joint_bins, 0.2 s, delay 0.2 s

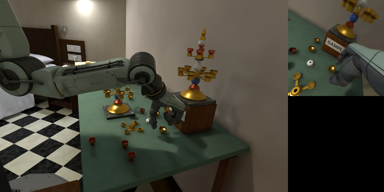R joints 9 10 93 25 -75 -26, 619 24 51, -7 16 -98, 94 34 -1, 30, tips 19 22 149, 19 90 150, 8 52 90, -13 49 79. Torso joints 584. Base. Camera 493 -496 366, 9 93 -37, 100 -8 5

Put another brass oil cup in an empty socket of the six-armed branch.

126 128 120 128 135 126 48 128 131 128 128 126 128 128 128 128 128 128 128 128 128 128 128
